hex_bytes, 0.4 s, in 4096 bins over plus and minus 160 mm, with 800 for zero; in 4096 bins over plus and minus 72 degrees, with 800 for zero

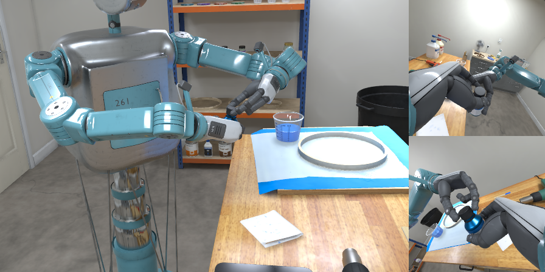R 52 384 1008, 19 38 91, 94 21 -28, 16, tips 13 22 124, 17 60 125, 6 46 60. L 59 329 999, -86 48 -14, -16 1 99, 17, tips 15 -23 124, 15 -68 125, 7 -43 74. Camera 660, -1 37 93, 100 4 0

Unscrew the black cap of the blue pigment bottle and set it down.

8008008007E5802808FBC8008008008008008008008008007FB7FE80680E7FE7EFE238027EA801801836801800800800
